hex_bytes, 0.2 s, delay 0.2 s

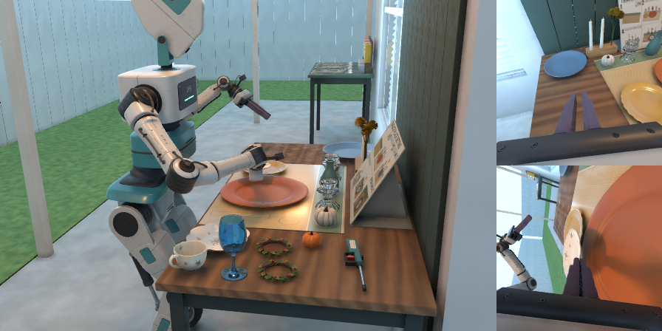R 6 597 1801, -4 46 89, 2 89 -46, 2. L 76 493 2277, 78 57 -26, -31 0 -95, 13. Base. Camera 679, -1 31 95, 100 3 0

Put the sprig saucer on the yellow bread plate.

9197359FC80D78C7B4FFA800800800800800800E69800800800
